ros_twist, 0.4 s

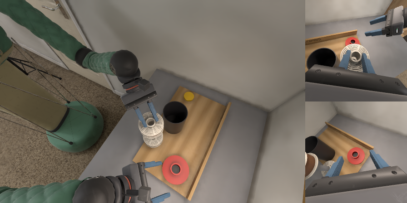R 1004 -259 201, 64 36 -68, 49 -87 0, 80. L 924 -94 243, 51 -55 -66, -74 -67 -1, 34. Camera 1010 -261 719, -18 45 -88, 96 26 -6

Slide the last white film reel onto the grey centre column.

right_twist: {linear: {x: 0.001, y: 0.000, z: -0.001}, angular: {x: 0.00, y: 0.00, z: 0.00}}
right_gripper: {position: 0.080}
left_twist: {linear: {x: -0.003, y: -0.004, z: -0.020}, angular: {x: 0.00, y: 0.00, z: 0.00}}
left_gripper: {position: 0.000}
